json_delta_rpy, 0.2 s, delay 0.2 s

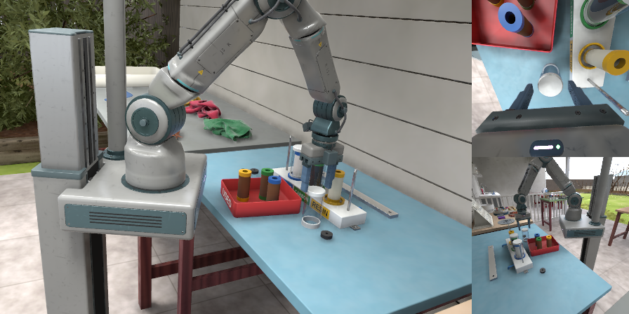R 484 111 123, -1 0 -100, 89 46 -1, 71. Base. Camera 240 -913 557, 1 94 -34, 100 1 7

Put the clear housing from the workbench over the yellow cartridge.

{"arm": {"position": {"x": 0.1, "y": 0.2, "z": -8.5}}}
